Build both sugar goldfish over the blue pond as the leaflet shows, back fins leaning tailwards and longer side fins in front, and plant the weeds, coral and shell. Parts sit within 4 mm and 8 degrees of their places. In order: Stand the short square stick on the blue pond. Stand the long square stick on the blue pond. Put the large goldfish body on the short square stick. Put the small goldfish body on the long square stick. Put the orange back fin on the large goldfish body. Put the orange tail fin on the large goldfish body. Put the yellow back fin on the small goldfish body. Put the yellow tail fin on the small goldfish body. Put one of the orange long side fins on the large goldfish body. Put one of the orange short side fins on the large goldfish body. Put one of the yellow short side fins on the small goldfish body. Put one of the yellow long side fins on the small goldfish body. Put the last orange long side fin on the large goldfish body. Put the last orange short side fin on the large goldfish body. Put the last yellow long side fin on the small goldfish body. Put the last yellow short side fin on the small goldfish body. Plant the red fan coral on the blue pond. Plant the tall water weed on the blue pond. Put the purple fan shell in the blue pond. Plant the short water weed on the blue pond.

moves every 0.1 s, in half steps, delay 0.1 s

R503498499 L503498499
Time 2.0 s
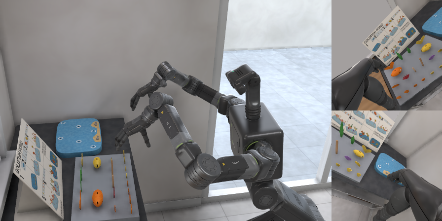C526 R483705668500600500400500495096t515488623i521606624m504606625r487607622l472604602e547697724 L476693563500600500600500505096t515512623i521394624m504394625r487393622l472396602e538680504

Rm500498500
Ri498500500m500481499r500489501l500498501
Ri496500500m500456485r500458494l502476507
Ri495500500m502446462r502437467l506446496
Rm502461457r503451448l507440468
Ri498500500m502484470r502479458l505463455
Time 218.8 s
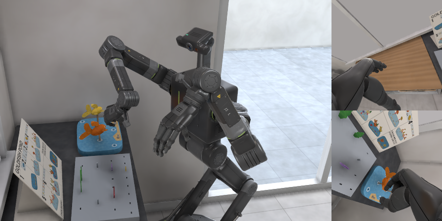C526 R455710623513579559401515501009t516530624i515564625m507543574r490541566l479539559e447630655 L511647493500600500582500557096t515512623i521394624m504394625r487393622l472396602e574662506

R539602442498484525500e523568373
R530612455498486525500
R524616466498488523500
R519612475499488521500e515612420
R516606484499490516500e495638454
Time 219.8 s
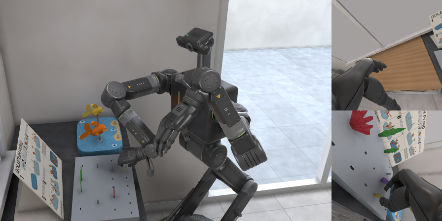C526 R463752609482579558402489485009t516530624i515564625m507543574r490541566l479539559e449670627 L510646493500600500582500557096t515512623i521394624m504394625r487393622l472396602e574661506

R501498503
hold
hold
hold
R499498504
R498498506
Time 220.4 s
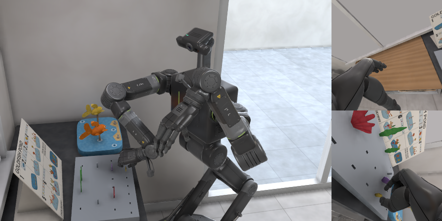C526 R463752609482579558402489485009t516530624i515564625m507543574r490541566l479539559e449670628 L511646493500600500582500557096t515512623i521394624m504394625r487393622l472396602e574661506

hold
hold
hold
R502510507502502501500t499503500i500498500
R502522511t499505500i500495500
R502528513502502501500
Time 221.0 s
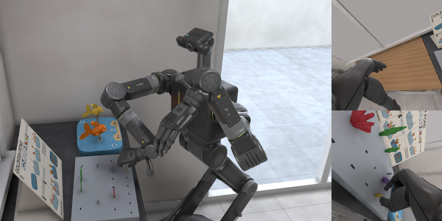C526 R463753610482579559402489485007t515531624i515563625m507543574r490541566l479539559e449672628 L511646493500600500582500557096t515512623i521394624m504394625r487393622l472396602e574661506

R499522510t500505500i501495500
R500512506t500505500i500495500
Ri500495500
Rt500505500i501495500
Rt500505500i501495500
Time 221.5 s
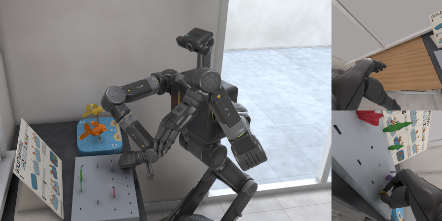C526 R463757612482578559402489486000t515538625i516556626m507543574r490541566l479539559e449674627 L511646493500600500582500557096t515512623i521394624m504394625r487393622l472396602e574661506

Rt500502499i500497499
Rt501506498i501493497m500500499r500500499l500500499
R499496504t502510496i502489495m500500497r500500497l500500497
R499490502t502513495i502491496l501500497
R501478503t502514495i502492496m500500497r500500497
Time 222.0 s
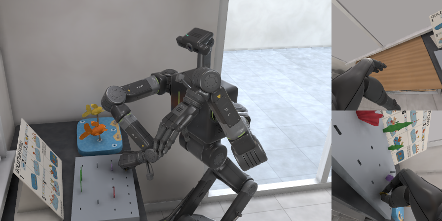C526 R463757612482578559402489486000t515538625i517551625m507543573r490541565l479539558e449674628 L511646493500600500582500557096t515512623i521394624m504394625r487393622l472396602e574661506

R501462503t501513495i501493496m500500497r500500497l501501498
R498444506499502497500m500500497l500500498
R494426511501502492500m500500497r500500497l500500498e492428518
R486402516501504485500i502490496m500500497l500500498e485394537
R481382523501504479500t502510497i502489496m500500497r500501497l500501498e480388563
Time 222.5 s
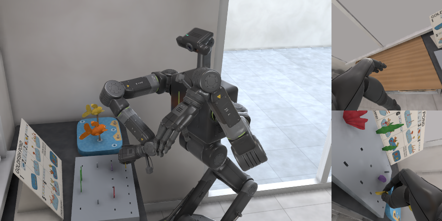C526 R462745613485579560401492487000t515540624i516554625m507544567r490540560l479540554e447661632 L511647493500600500582500557096t515512623i521394624m504394625r487393622l472396602e574662506

R478370528502506475500e481378585
R474368531503506473500m500500497r500501498l500501498e494378591
R470370536503506473500e513368596
R467376541501506473500e519380608
R455388556502506471500m500501499r499501499l500501499e509416626
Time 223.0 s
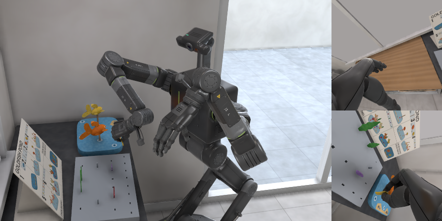C526 R458718618502579561401510490000t515540624i517554625m507544564r490541557l478541551e445637649 L511647493500600500582500557096t515512623i521394624m504394625r487393622l472396602e575662506

R443408571502506471500e492462639
R431434590502506469500e482498644
R422456602502506471500
R418478607504506472500
R415490610503506473500
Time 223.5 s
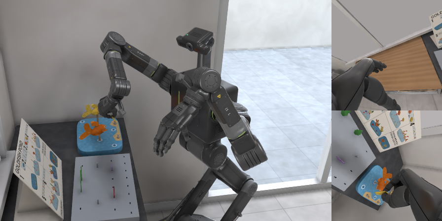C526 R443698638526575560407536496000t515540624i517554625m507545563r490542556l478542551e443630688 L510646493500600500582500557096t515512623i521394624m504394625r487393622l472396602e575661506

R416498608502506475500e502544611
R417500611502504477500e508544598
R418500609502504477500
R417500611502504475500
R417500611502504475500
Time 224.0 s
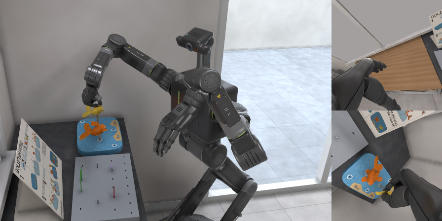C526 R423697664544567559416555501000t515540624i517554625m507545563r490542556l478542551e445641712 L511646493500600500582500557096t515512623i521394624m504394625r487393622l472396602e575662506

R418502609504504476500
R416502608504504476500
R418504607502504475500
R418514607502504475500e490516492
R419528605503504473500e483516475
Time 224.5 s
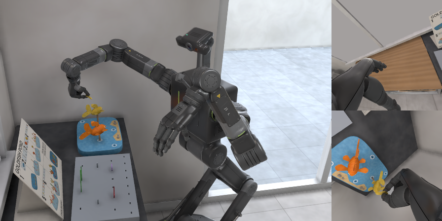C526 R404698690560555558430571505000t515540624i517554625m507545563r490542556l478542551e444648717 L510646493500600500582500557096t515512623i521394624m504394625r487393622l472396602e575662506

R424550596503504473500e468532457
R433570585503504473500e460554444
R447586566502504475500e456566432
R458592549502502477500e458580420 Le499502497
R475594536502502482500e463590424
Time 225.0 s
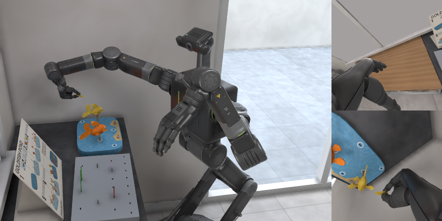C526 R388712711574539555448585509000t515540624i517554625m507545563r490542556l478542551e436660703 L510646493500600500582500557096t515512623i521394624m504394625r487393622l472396602e575662506

R492598529501502484500e477596433
R516582520502502488500e491560476
R535556508501500492500
R548530502t503510497r500501499
R550518496
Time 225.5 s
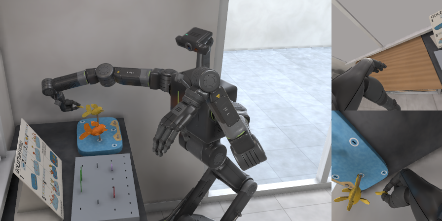C526 R390730716579529554459591511000t515540624i517554625m507545563r490542556l478542551e434671701 L510646493500600500582500557096t515512623i521394624m504394625r487393622l472396602e575661506

R537510496
hold
hold
hold
hold
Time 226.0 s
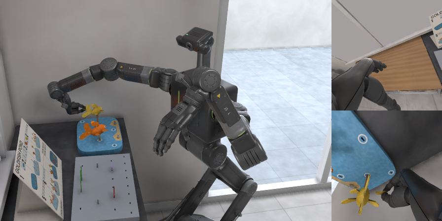C526 R395732715579529555459590511000t515540624i517554625m507545563r490543556l478542550e436670707 L510646493500600500582500557096t515512623i521394624m504394625r487393622l472396602e575661506

hold
hold
R504496499
hold
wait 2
R504496499501500503500
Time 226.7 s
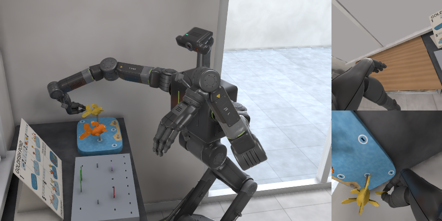C526 R396732715579529554459590511000t515540624i517554625m507545563r490543556l478542550e436669708 L510646493500600500582500557096t515512623i521394624m504394625r487393622l472396602e575661506

R508494496504498508500
R511492493505496510500
R513490492506494513500
R513490492506496513500
R513490492506496513500
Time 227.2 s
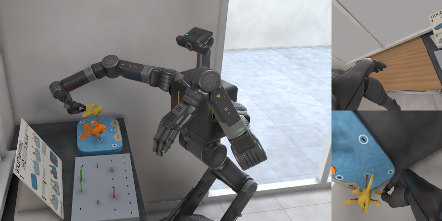C526 R397731714574533558451586513000t515540624i517554625m507545563r490543556l478542550e439667713 L510646493500600500582500557096t515512623i521394624m504394625r487393622l472396602e575661506

R513492492505496510500
R510494495
R509498499
R508500501
R511502500
